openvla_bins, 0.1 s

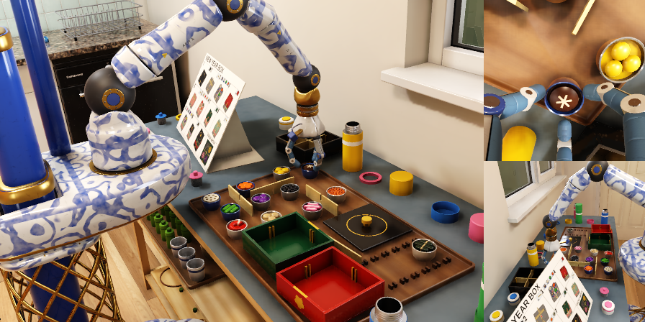R 194 3 1514, 9 90 42, -44 -35 83, 51, tips 0 -34 146, 29 17 146, -29 17 146. Base. Camera 725, -8 -90 -43

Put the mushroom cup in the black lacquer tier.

128 128 128 128 128 128 92 128 128 128 128 128 128 128 128 128 128 128 128
